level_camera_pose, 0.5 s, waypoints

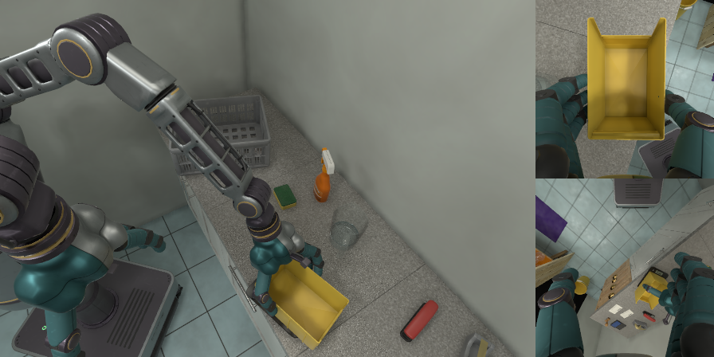R -283 605 196, 0 100 0, 23 0 97, 202, tips 0 -119 232, 37 116 235, 0 116 235, -37 116 235. L 84 935 333, 32 91 -28, -66 1 -75, 142, tips 0 89 232, 37 -82 235, 0 -81 235, -37 -81 235. Camera 1962, 1 79 62, 100 -2 0
R429651299500600500523500597202t500500500i500500500m500500500r500500500 L521734333532591472434501425142t500500500i500500500m500500500r500500500

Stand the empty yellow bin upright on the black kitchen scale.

L521732333532591472434501425149t500504500i500497500m500496500r500497500
